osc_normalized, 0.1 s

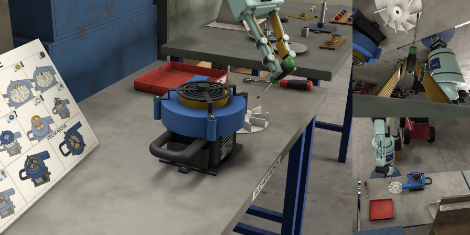R 505 -196 178, -30 62 -73, -90 -43 0, 31. Base. Camera 817 1107 603, -3 -92 -40, -100 3 0

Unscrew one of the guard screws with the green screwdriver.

[0.035, 0.065, 0.040, 0.122, 0.037, -0.093, 1.00, 0.000, 0.000, 0.000]
